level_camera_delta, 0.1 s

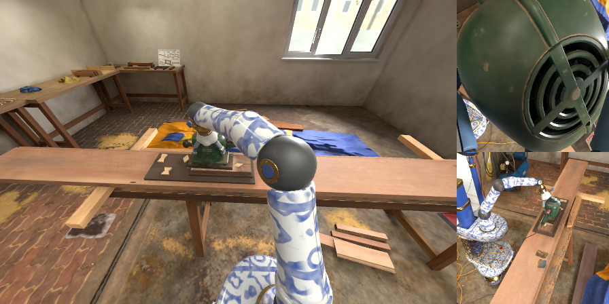R -83 432 579, 4 87 50, 88 -26 39, 140, tips 0 -81 145, 74 41 142, -59 33 148. Base. Head 1 39. Camera 660, 0 63 77, 100 0 0

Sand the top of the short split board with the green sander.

R483501502502500500485t497534505i444466504m551486495 B500499499 E499500
